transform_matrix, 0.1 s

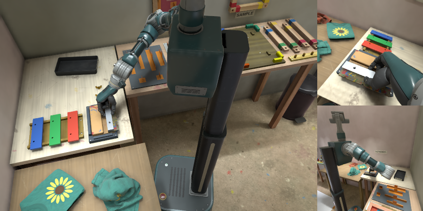R 400 -13 59, -13 36 -92, 93 36 1, 11, tips 15 29 124, 15 65 125, 7 44 64, -10 41 58, -21 41 52. Base. Camera 60 687 1005, 9 -63 -77, -99 -12 -1
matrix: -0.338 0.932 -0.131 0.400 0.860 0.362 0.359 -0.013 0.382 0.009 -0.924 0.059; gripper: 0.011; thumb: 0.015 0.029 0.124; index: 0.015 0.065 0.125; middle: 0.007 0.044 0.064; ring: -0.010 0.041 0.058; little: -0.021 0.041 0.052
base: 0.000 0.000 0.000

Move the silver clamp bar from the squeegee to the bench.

matrix: -0.338 0.932 -0.131 0.399 0.861 0.362 0.358 -0.013 0.381 0.008 -0.925 0.074; gripper: 0.000; thumb: 0.017 0.049 0.118; index: 0.019 0.043 0.118; ring: -0.010 0.041 0.057; little: -0.021 0.041 0.051
